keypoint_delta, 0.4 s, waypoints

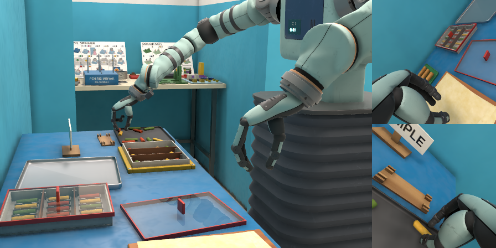R -213 337 1438, 0 100 -1, -100 0 -5, 7, tips 12 25 105, 13 54 105, 5 36 62. L 118 203 647, 0 100 0, 100 0 9, 22, tips 13 -22 105, 17 -56 106, 3 -57 105. Base. Camera 1166, 0 22 98, 100 -2 0

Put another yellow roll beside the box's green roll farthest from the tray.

R501500498496501501505501502t500499499i499500500m500500499 L500500500504500500495500499t500500500i500500500m500500500 B500500500
